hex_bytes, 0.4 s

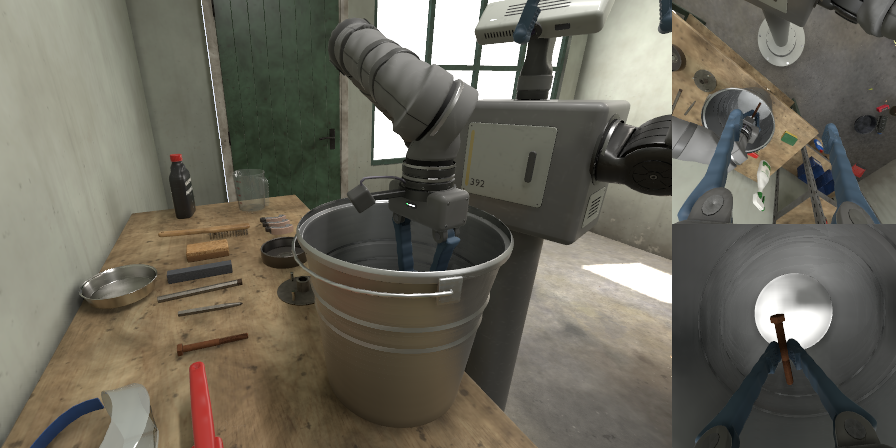R 113 271 412, 0 100 0, -50 0 86, 10. L 295 -66 449, -1 100 0, 79 1 -62, 124. Camera 426, -1 36 93, 100 1 0

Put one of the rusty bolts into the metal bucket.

7FC804C66800800800FFF800800800800800800000
